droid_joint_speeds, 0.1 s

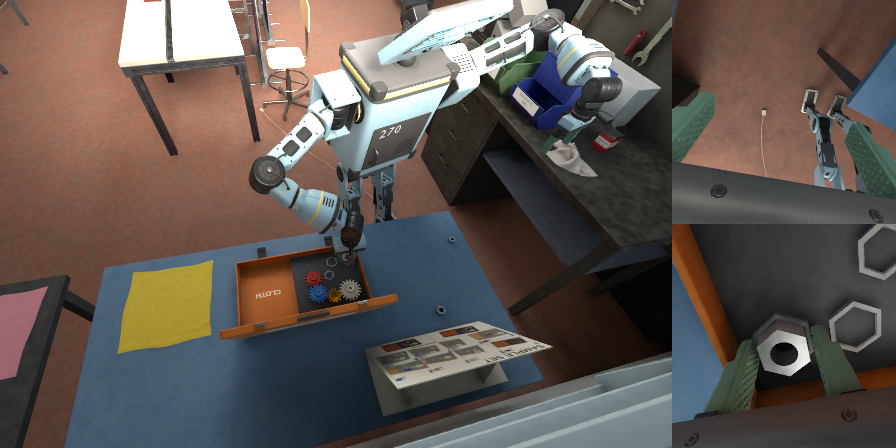R joints 84 69 -107 115 -109 66 -113, 345 -356 41, 0 -1 -100, -27 -96 1, 45. L joints -20 131 28 94 125 -80 21, 440 406 378, 0 0 -100, 0 -100 0, 110. Torso joints 511. Base. Camera 790 -706 1041, -49 32 -81, 48 88 5

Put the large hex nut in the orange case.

[0.25, 0.18, 0.15, 0.27, 0.21, 0.33, -0.04, 0.49, 0.00, -0.01, 0.00, 0.01, 0.00, 0.00, 0.00, 0.00, 0.001, 0.000, 0.000, 0.00]
